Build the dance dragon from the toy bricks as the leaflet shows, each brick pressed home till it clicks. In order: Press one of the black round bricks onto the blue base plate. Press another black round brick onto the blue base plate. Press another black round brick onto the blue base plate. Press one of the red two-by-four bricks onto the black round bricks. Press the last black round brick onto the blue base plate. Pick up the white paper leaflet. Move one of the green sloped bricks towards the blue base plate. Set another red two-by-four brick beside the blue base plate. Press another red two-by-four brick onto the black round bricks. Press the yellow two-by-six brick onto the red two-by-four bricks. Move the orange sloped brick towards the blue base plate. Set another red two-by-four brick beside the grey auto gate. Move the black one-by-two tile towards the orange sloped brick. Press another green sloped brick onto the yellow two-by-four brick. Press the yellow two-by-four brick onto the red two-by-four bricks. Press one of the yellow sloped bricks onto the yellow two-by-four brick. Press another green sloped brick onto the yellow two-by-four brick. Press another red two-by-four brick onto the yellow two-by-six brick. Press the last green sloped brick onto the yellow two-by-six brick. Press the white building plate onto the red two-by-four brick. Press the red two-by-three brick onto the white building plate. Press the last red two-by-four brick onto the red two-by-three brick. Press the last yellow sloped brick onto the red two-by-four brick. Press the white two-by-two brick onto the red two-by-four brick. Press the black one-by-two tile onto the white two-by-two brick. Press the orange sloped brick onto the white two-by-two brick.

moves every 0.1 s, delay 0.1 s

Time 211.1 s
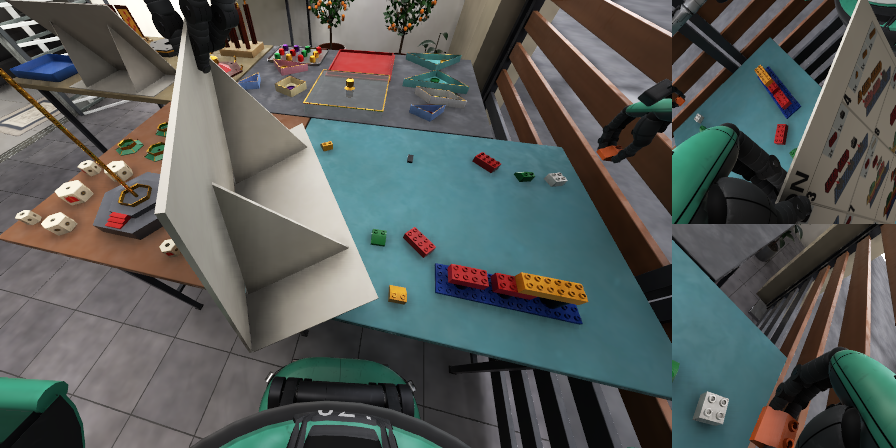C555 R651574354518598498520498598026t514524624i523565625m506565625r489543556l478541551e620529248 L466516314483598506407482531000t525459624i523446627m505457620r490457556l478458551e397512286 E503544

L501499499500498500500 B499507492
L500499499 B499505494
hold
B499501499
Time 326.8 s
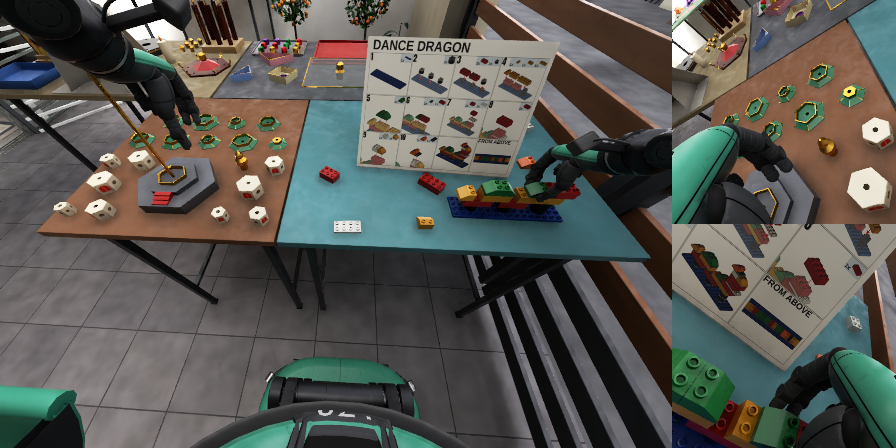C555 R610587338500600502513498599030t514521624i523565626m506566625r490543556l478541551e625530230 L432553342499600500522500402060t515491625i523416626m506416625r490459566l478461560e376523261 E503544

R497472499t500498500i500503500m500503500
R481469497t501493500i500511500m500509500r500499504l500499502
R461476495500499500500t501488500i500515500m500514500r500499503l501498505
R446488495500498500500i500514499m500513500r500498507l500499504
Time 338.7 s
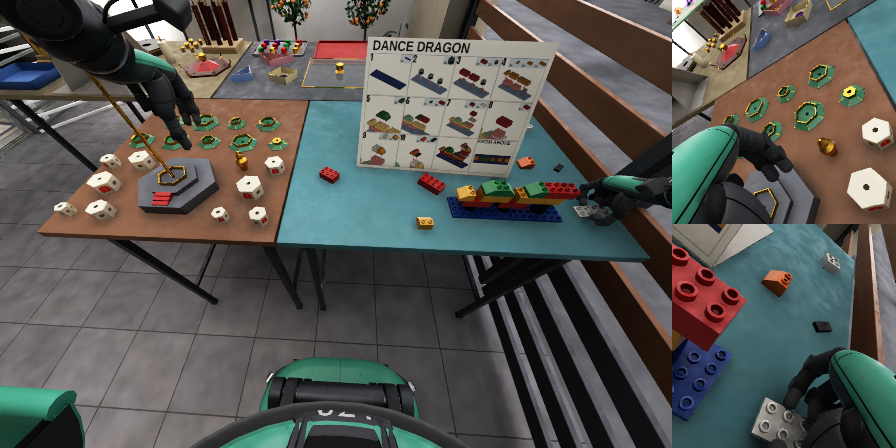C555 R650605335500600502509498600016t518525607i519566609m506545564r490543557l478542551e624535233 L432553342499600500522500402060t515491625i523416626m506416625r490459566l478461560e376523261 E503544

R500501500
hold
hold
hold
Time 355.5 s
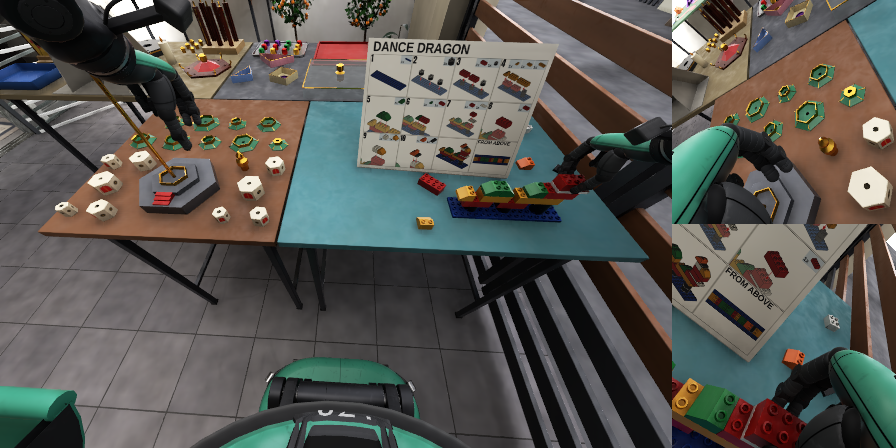C555 R623580337501600503509497600026t515525624i524565625m506565625r490543556l478542551e626528228 L432553342499600500522500402060t515491625i523416626m506416625r490459566l478461560e376523262 E503544

hold
R500509499t501515496i499492498m500493498
R500506499t500499500i500499500m500499500
R500504500i500501500m500501500
R500500500t500499500i500502500m500502500
R500486500t500499500i500502500m500502500
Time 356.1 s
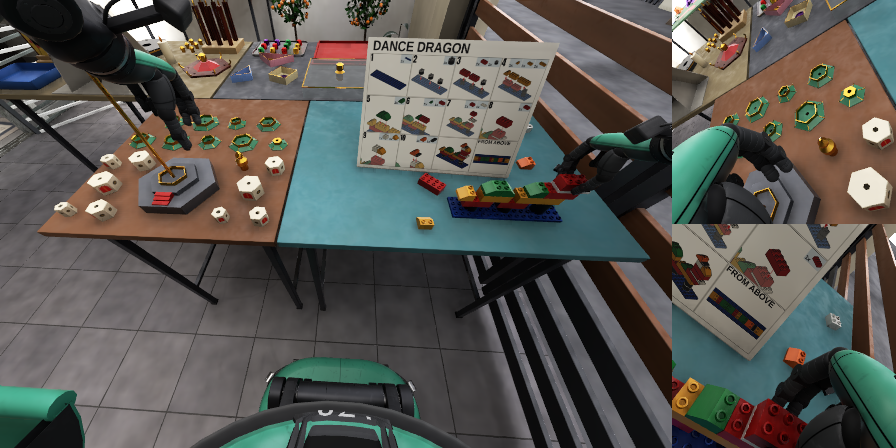C555 R623581337500600502509498600030t514522624i524566625m506567625r490543556l478542551e625528228 L432553342499600500522500402060t515491625i523416626m506416625r490459566l478461560e376523261 E503544

R497473501500501500500t500498500i500503500m500503500
R484472506500505500500t500493500i500509500m500508500r500499504l500499503
R468480512500510500500t501489500i500514500m500513500
R455494517500515500500t501490500i500513500m500513500r500498507l501498506
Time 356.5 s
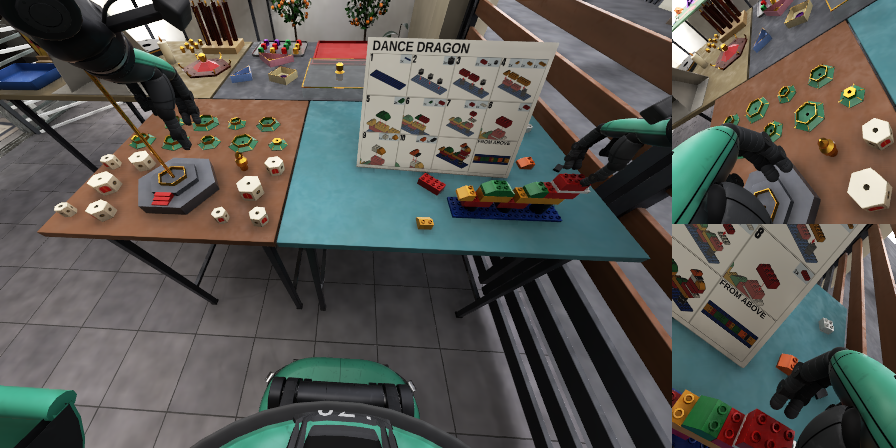C555 R619571339500600502514498599041t514518624i524573626m506573625r490542558l478541552e625528231 L432553342499600500522500402060t515491625i523416626m506416625r490459566l478461560e376523262 E503544

R450505519500517500500l500499503
R447512520500518500500r500501503
R447514520500518500500r500500502l500500502
R447515520500518500500r500500502e481514547
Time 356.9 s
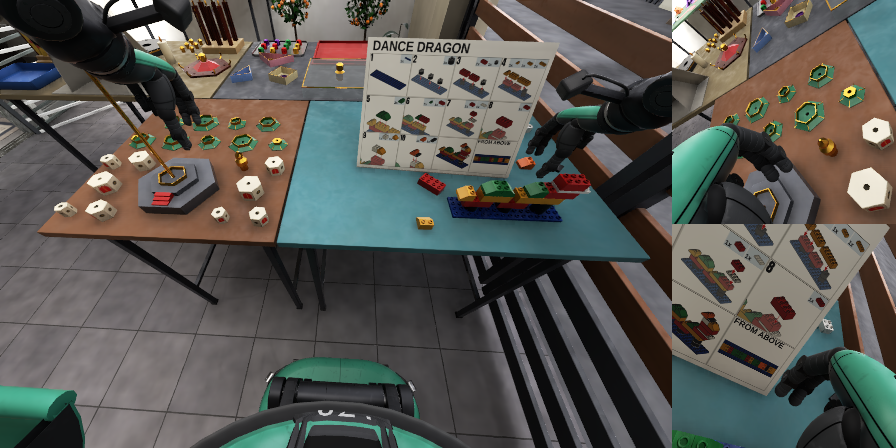C555 R598574347500600502537498593059t515510624i524583625m506584625r490541563l478540556e621534247 L432553342499600500522500402060t515491625i523416626m506416625r490459566l478461560e376523261 E503544

R448516519500517499500
R449517519500517499500r500499501l501500502
R449520519500517500500r500499501
R453523517500516500500
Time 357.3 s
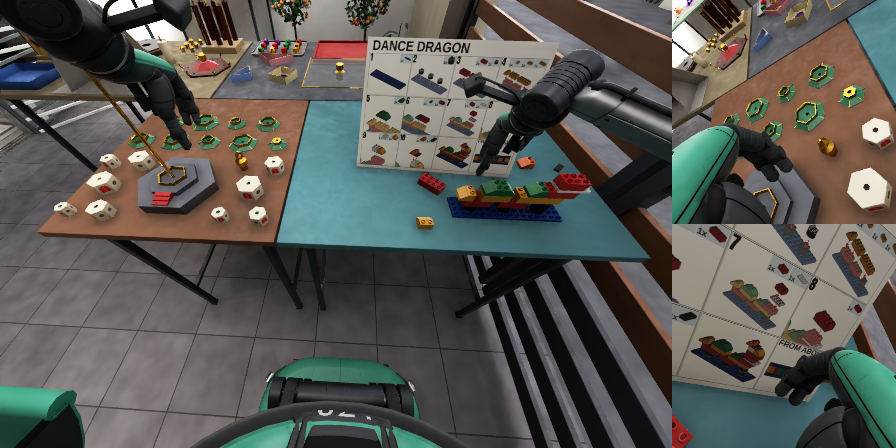C555 R577580355500600501559499580060t515509624i524583625m506584625r490540565l479539559e609540266 L432553342499600500522500402060t515491625i523416626m506416625r490459566l478461560e376523261 E503544

R459526515500514500500
R471525510500510500500
R483522506500505500500e483507512
R493513502501502500500
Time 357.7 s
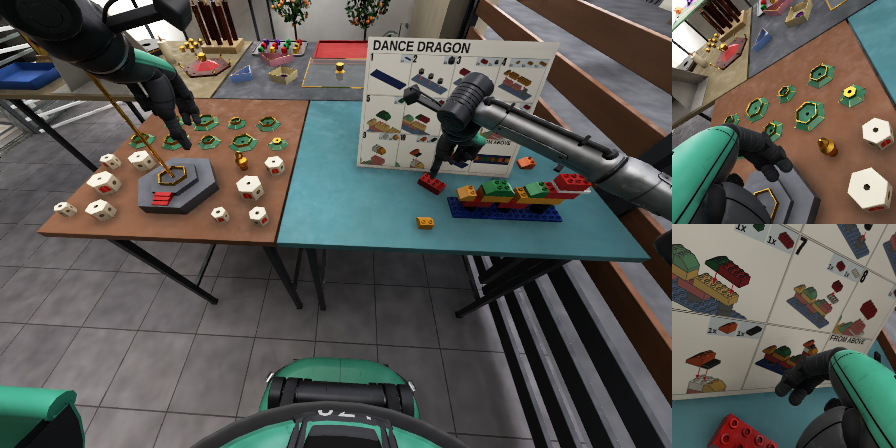C555 R562591361500600501573500569060t515509624i524583625m506584625r490540566l479539559e598546277 L432553342499600500522500402060t515491625i523416626m506416625r490459566l478461560e376523261 E503544

hold
R501500499500500500500
R501499500
R500501500t500504500i500497500m500498500
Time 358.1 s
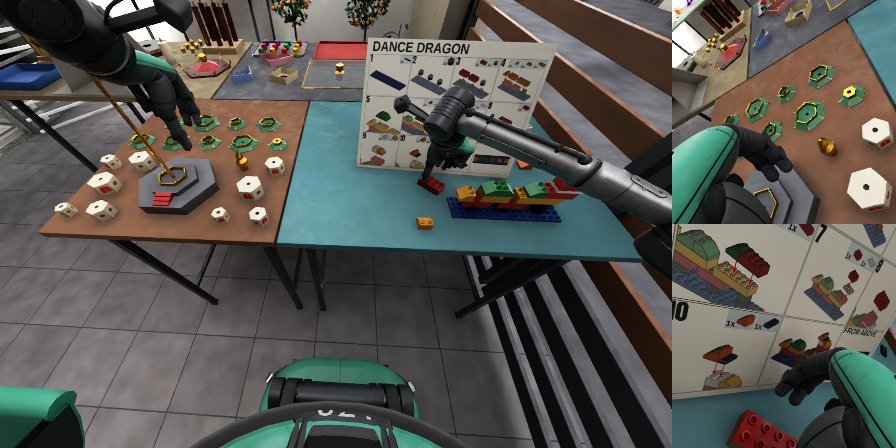C555 R561593361500600501573499568060t515509624i524583625m506584625r490540566l479539559e597546277 L432553342499600500522500402060t515491625i523416626m506416625r490459566l478461560e376523261 E503544

R500507500t500506500i500495500m500495500
R500513500i500495500
R500517500t500505500i500495500m500495500
R500518499t500504500i500495500m500496500
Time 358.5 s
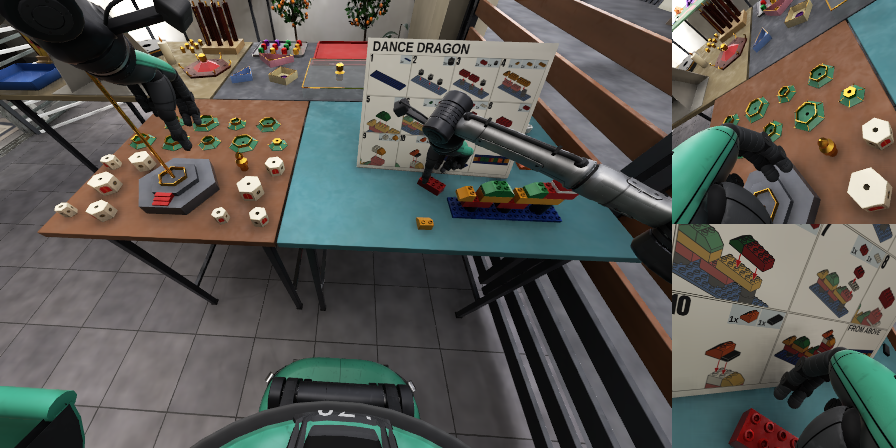C555 R561597361500600501573499568050t515515624i524579626m506579625r490540566l479539559e597548277 L432553342499600500522500402060t515491625i523416626m506416625r490459566l478461560e376523261 E503544

R500514499t500504500i500495500m500496500
R500509500t500504500i500495500m500496500
R500504500t500504500i500494500m500496500
Rt499504500i500495500m500496500
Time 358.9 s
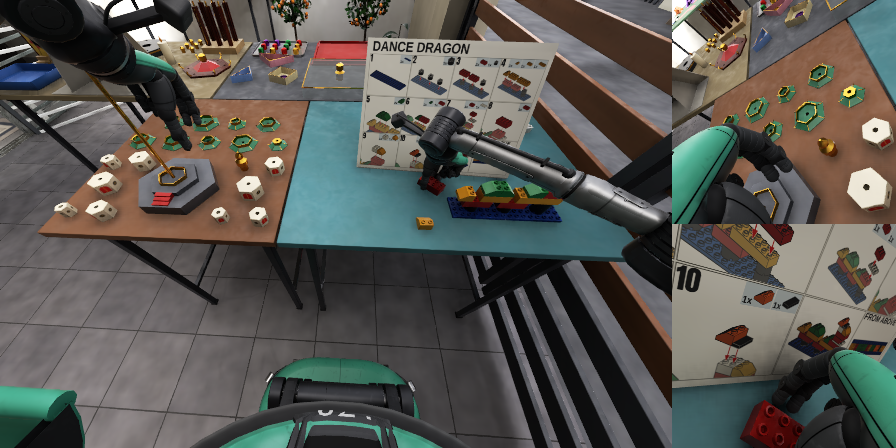C555 R561602361500600501573499568039t516519624i524572626m506574625r490540566l479539559e596550277 L432553342499600500522500402060t515491625i523416626m506416625r490459566l478461560e376523261 E503544

Rt499504500i500494500m500496500
Rt500504500i500494500m500496500
R500499500t500504500i500494500m500496500
R500495500t500499500i500500499m500496500
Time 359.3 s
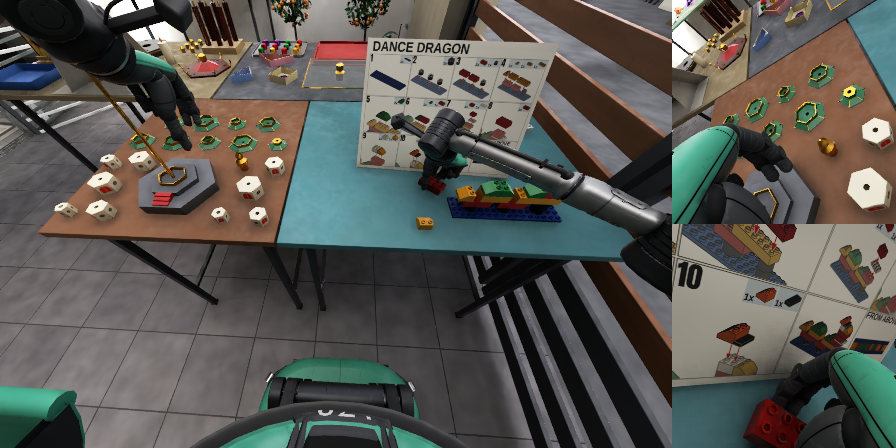C555 R561602361500600501573499568030t515523624i524566626m506569625r490540566l479539559e596550277 L432553342499600500522500402060t515491625i523416626m506416625r490459566l478461560e376523261 E503544

R500485500m500496500
R500473500m500496500
R501462499500499500500t501508499i499496500m500499500e506484502
R506456497500498500500t502520495i499491498m500495497r500501498l500500498e509481500
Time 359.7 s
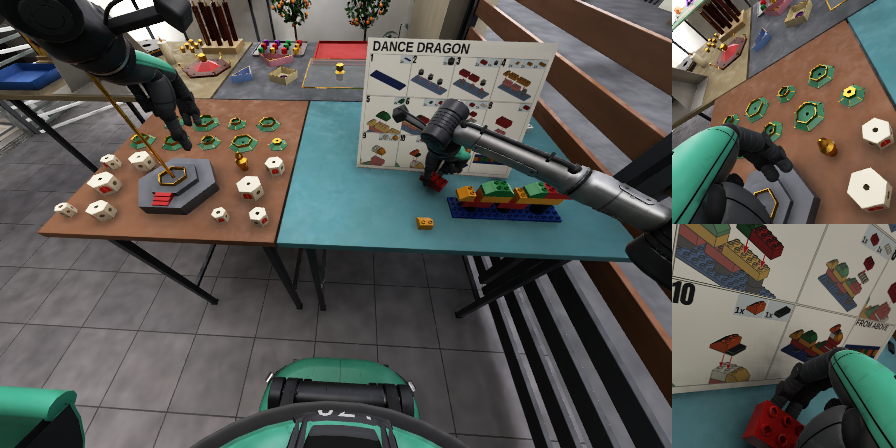C555 R561595361500600501573499568030t515521625i524566625m506565625r490540566l479539559e598546277 L432553342499600500522500402060t515491625i523416626m506416625r490459566l478461560e376523261 E503544

R519458493500494500500t502529491i498486496m500489495r500500497e520482488
R532464489500489500500t503530490i498485495m500487494r500500497l501500497e529484476
R542473484499486500500i498484495m499486494r500500497e535485466
R546479482499484501500r500500497l501501498
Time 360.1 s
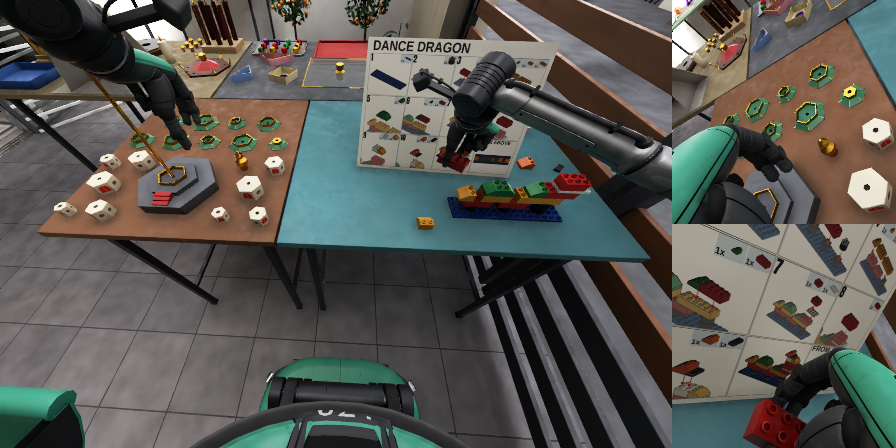C555 R570578358500600502565499576026t515525624i524565625m507566625r490540563l479539557e608539268 L432553342499600500522500402060t515491625i523416626m506416625r490459566l478461560e376523261 E503544

R548483482500484501500r500500497l500500498
R548485482500484500500r500500497l500500498
R548487482500483500500
R549488482500483500500r500501497l500501498
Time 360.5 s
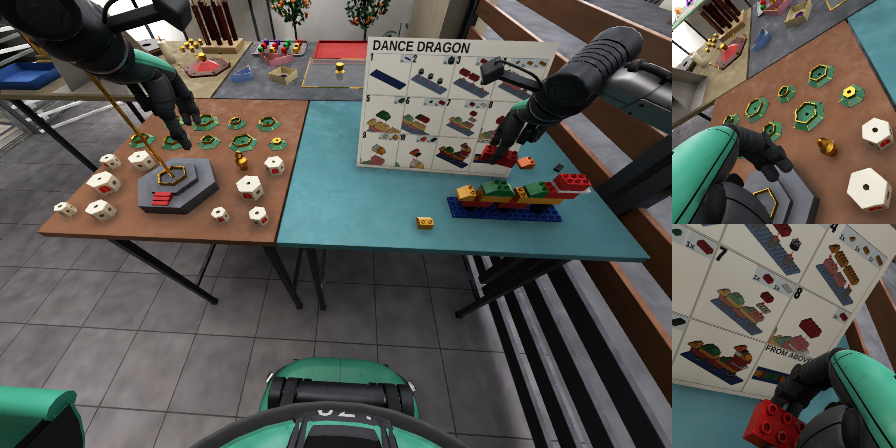C555 R590571350500600502546499589026t515525624i524565625m506566625r490540559l479540554e620534250 L432553342499600500522500402060t515491625i523416626m506416625r490459566l478461560e376523261 E503544

R550489481500483500500
R549490481499483500500
R547491483500484501500m500487495r500501499l500501498
R542494484500486501500
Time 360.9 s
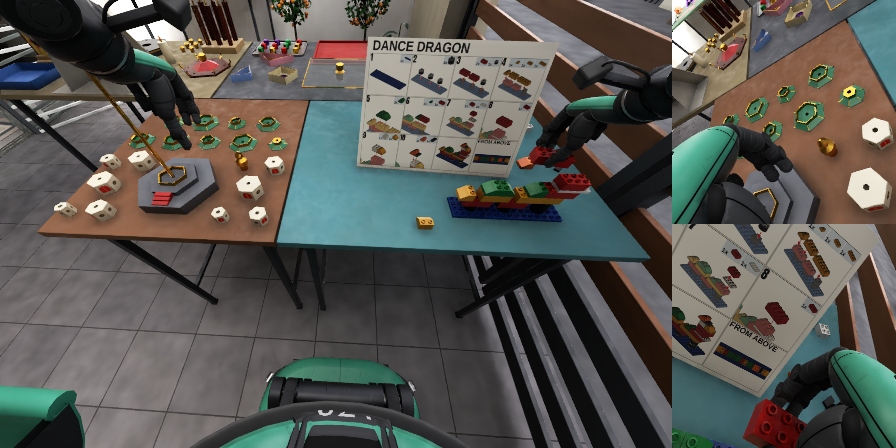C555 R610567342500600501522499597026t515525624i524565625m506566625r490541557l479541552e625529234 L432553342499600500522500402060t515491625i523416626m506416625r490459566l478461560e376523261 E503544

R534499487500489500500
R524503491500492500500r499501499
R512503495500495500500
R504501498
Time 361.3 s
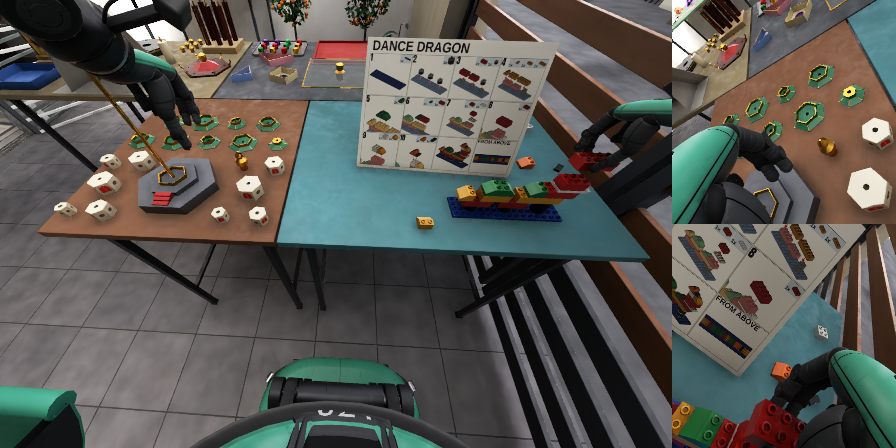C555 R623567337500600502508498600026t515525624i524565625m507566625r490542556l478542551e625527228 L432553342499600500522500402060t515491625i523416626m506416625r490459566l478461560e376523261 E503544

hold
hold
R500504500500501500500
R501512500500503500500
R501516500
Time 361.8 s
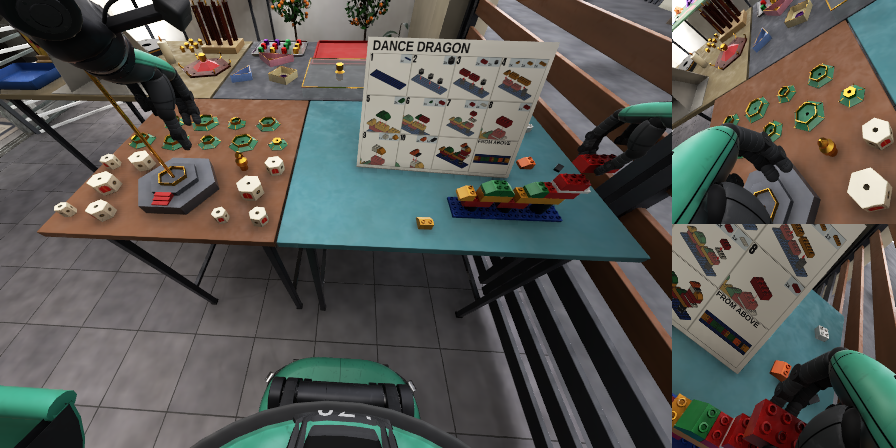C555 R623568337500600501508499600026t515525624i524565625m507566625r490542556l478542551e625527228 L432553342499600500522500402060t515491625i523416626m506416625r490459566l478461560e376523261 E503544

R500515500
R500512500
R500510499
R500508499
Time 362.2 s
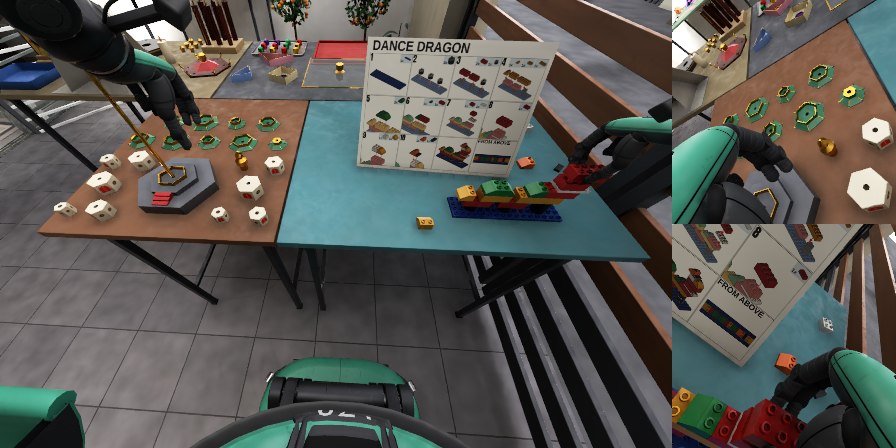C555 R623574337500600502510498599026t515524624i524565625m507566625r490542556l478542551e625528228 L432553342499600500522500402060t515491625i523416626m506416625r490459566l478461560e376523261 E503544

R500510499
R500510500
R500511499
hold
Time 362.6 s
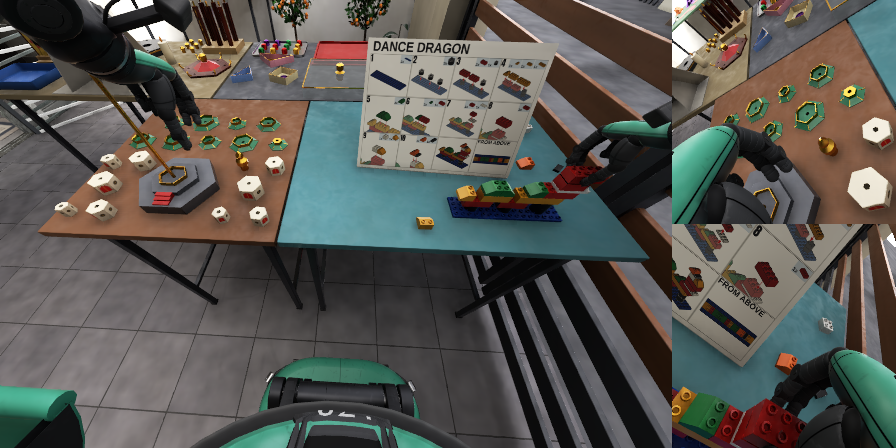C555 R623575338500600502510498599026t515525624i524565625m507566625r490542556l478542551e626528228 L432553342499600500522500402060t515491625i523416626m506416625r490459566l478461560e376523262 E503544

R500510499
R500511499
R500512498
hold
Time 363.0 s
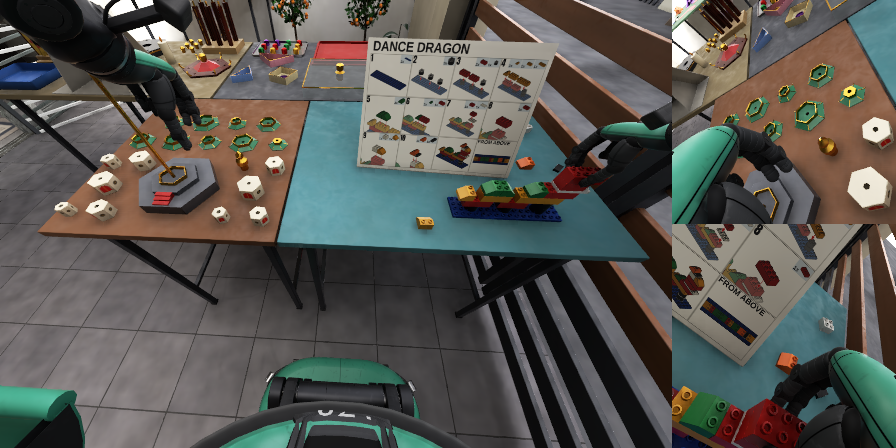C555 R624575338500600503510497599026t515525624i524565625m507566624r490542556l478542551e626528228 L432553342499600500522500402060t515491625i523416626m506416625r490459566l478461560e376523262 E503544

R500512498498500500500
R500513498
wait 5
R500510499t502515496i499492498m499493498
R500507500t500499500i500499500m500499500
R500505500i500501500m500501500
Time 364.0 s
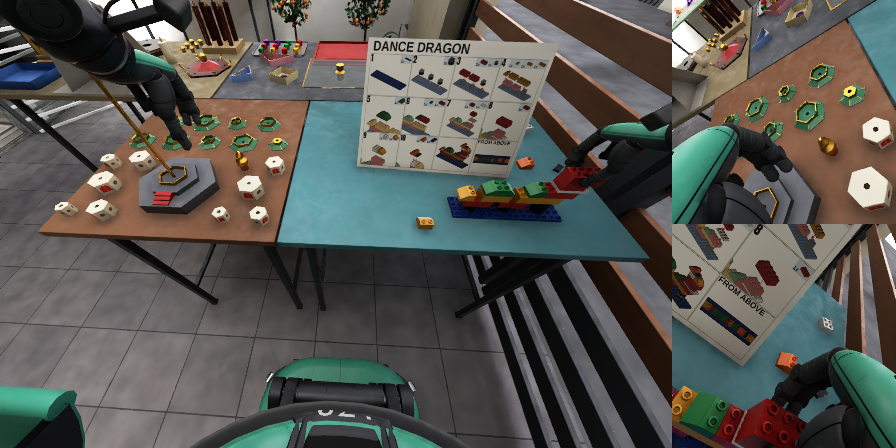C555 R623575337500600503510497599027t514524624i524565625m506566625r490542556l478542551e626528228 L432553342499600500522500402060t515491625i523416626m506416625r490459566l478461560e376523262 E503544

R500501500t500499500i500502500m500502500
R500486500t500499500i500502500m500502500
R497473500500498500500t500498500i500503500m500503500
R484473498500490500500t501493500i500509500m500508500r500500503l500499503
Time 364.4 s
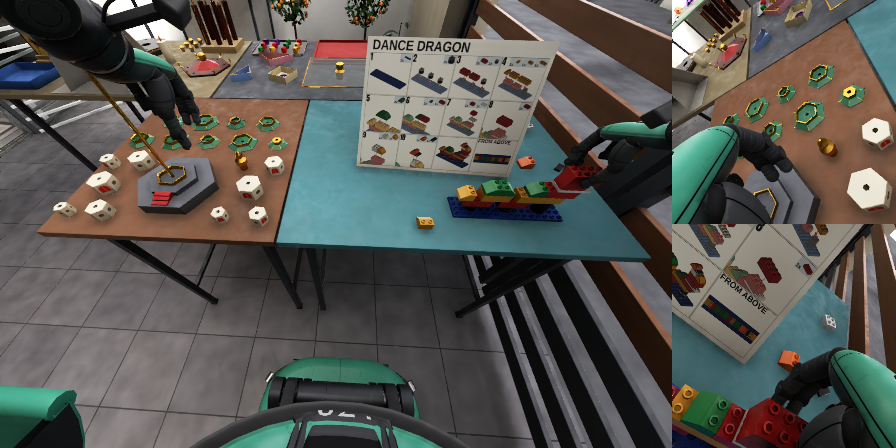C555 R623572337500600501510499599032t514522624i525568625m507568625r490542556l478542551e625527228 L432553342499600500522500402060t515491625i523416626m506416625r490459566l478461560e376523261 E503544

R469483495500481500500t501489500i499514500m500513500r500499504
R458497494500473500500t501490500i499513500m500513500r500498507l501498506
R452508493500470500500t500494500l500499504
R449516493499468501500r500500504l500500503
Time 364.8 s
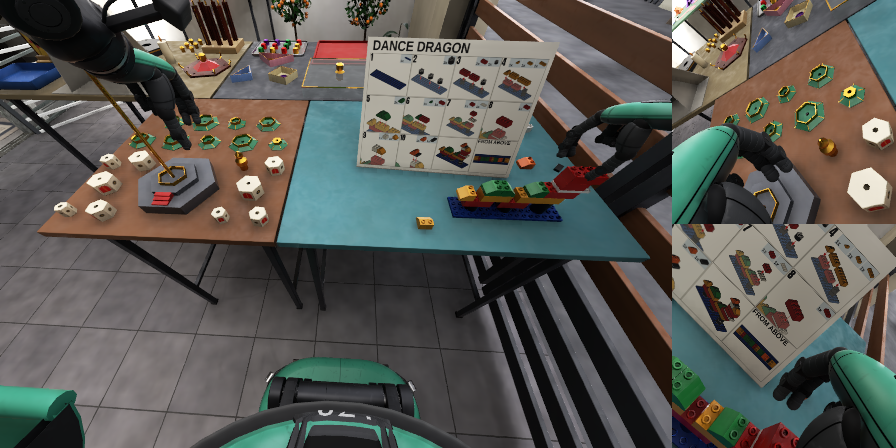C555 R610567335501600502481499598056t515511624i524582626m507582625r490541562l478540556e625527229 L432553342499600500522500402060t515491625i523416626m506416625r490459566l478461560e376523261 E503544

R450518492499468501500r500500502l500500502
R450519492500468501500r500500502
R450519492500468501500
R449519493500468501500r500500501l501500501
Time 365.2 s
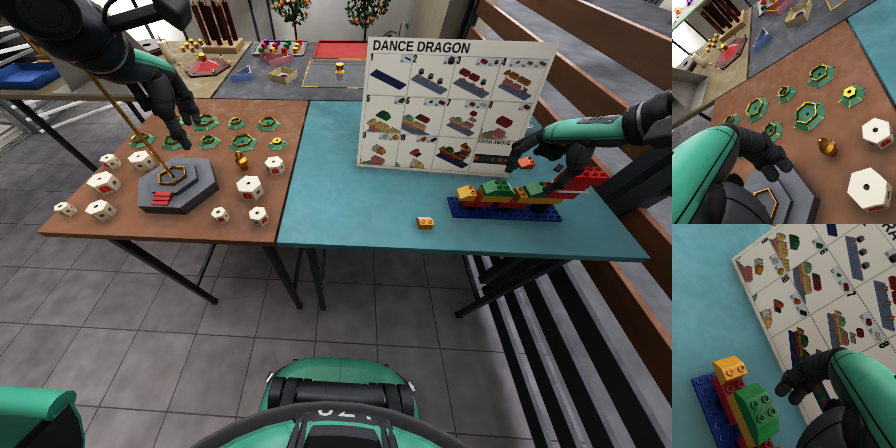C555 R589575332501600501439499579059t515510624i524583626m507584625r490540565l478540558e624531234 L432553342499600500522500402060t515491625i523416626m506416625r490459566l478461560e376523261 E503544

R450519493500468500500
R450520493500468500500e491514529
R450521493499468501500
R452520493500470501500
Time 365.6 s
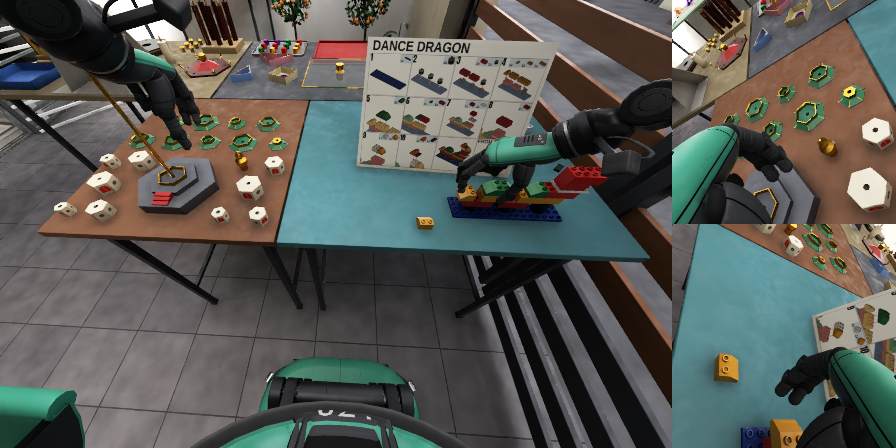C555 R568583330501600501410500544059t515510624i524583625m507584625r490540566l479540559e621537246 L432553342499600500522500402060t515491625i523416626m506416625r490459566l478461560e376523261 E503544

R456521493500472500500
R466519494500478500500
R476517496500485500500
R488511498500493500500
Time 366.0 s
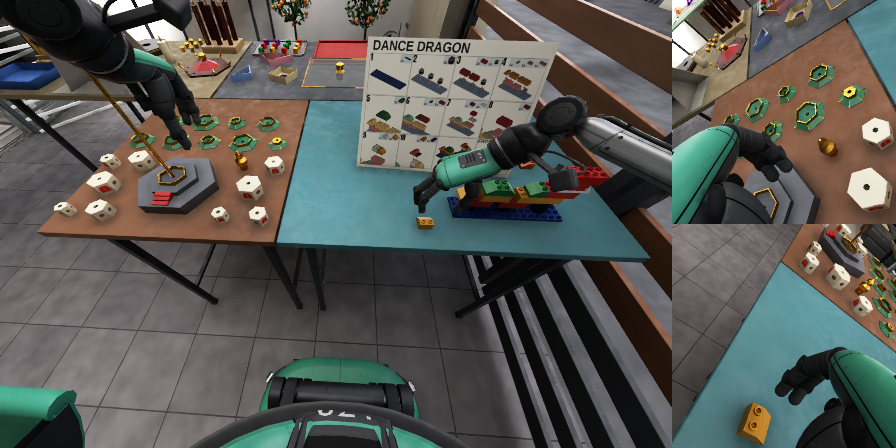C555 R550592327500600501400500507059t515510624i524583625m507584625r490540566l479540559e615544256 L432553342499600500522500402060t515491625i523416626m506416625r490459566l478461560e376523261 E503544

hold
hold
hold
R500506500500500501500t500506500i500495500m500495501
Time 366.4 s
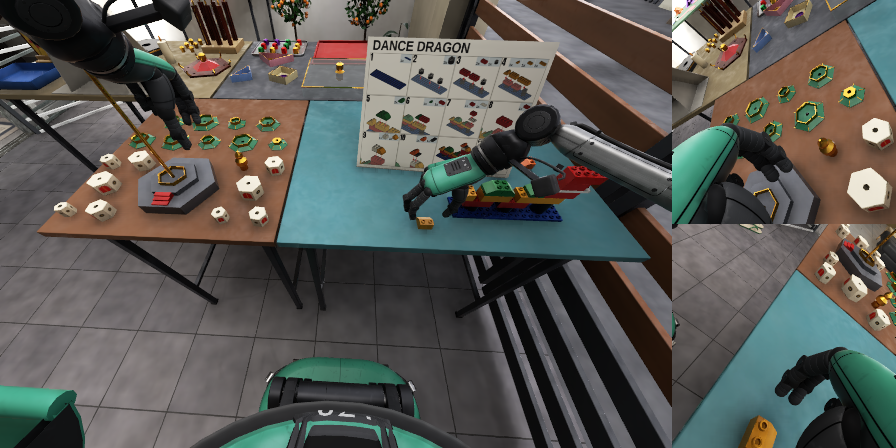C555 R549593327500600501400500505059t515510624i524583625m507584625r490540566l479540559e615545257 L432553342499600500522500402060t515491625i523416626m506416625r490459566l478461560e376523261 E503544

R500513500
R501518500i500495500m500495500
R501517500t500504500i500495500m500494500
R500513500t500504500i500495500m500495500
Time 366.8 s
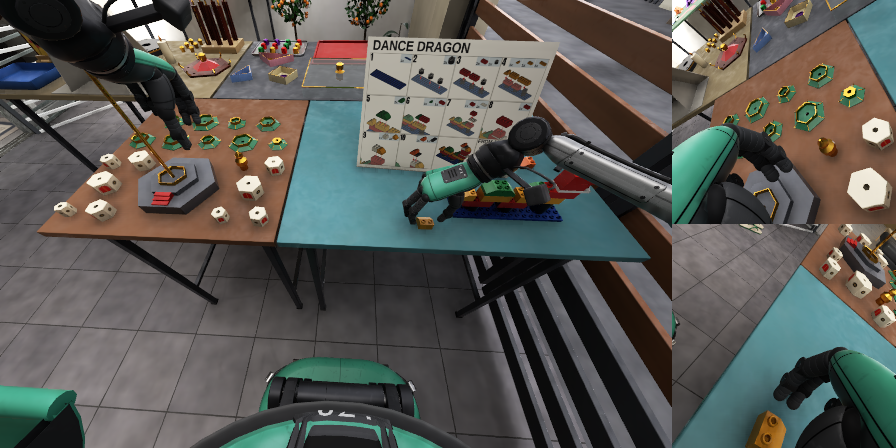C555 R549600327500600501400500505047t515516624i524577626m507578625r490540566l479540559e614547257 L432553342499600500522500402060t515491625i523416626m506416625r490459566l478461560e376523261 E503544

R499509500t500504500i500495500m500495500
Rt500504500i500495500m500495500
R500501500t500504500i500494500m500495500
Rt500504500i500494500m500495500
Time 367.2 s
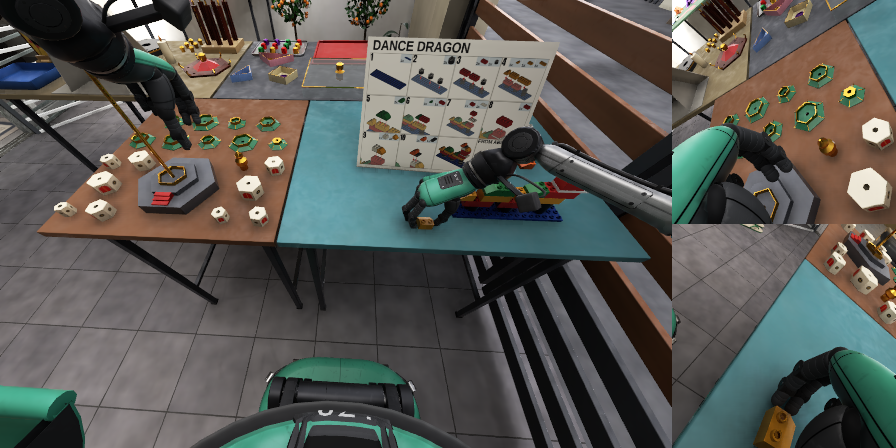C555 R549602328500600501400500505035t515520624i524570626m507571625r490540566l479540559e614548257 L432553342499600500522500402060t515491625i523416626m506416625r490459566l478461560e376523261 E503544

Rt500504500i500494500m500495500
R500498500t500504500i500494500m500495500
R500495500t500499500i500499500m500494500
R500486500t500506499i500497499m500497499
